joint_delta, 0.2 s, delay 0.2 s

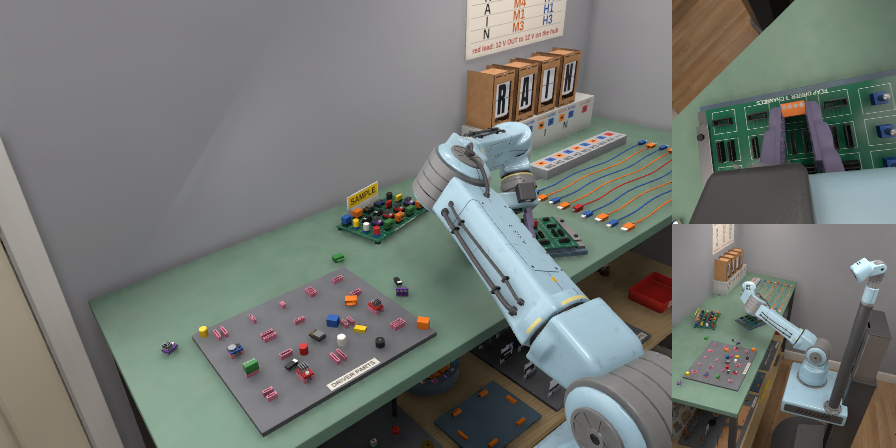R joints 9 69 -68 71 -25 145 78, 442 -324 40, -59 37 -71, 53 85 0, 20. Torso joints 436. Base. Camera -110 469 577, 75 -47 -47, -57 -82 -8

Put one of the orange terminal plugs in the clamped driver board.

R499499500499499501501516 B500500500
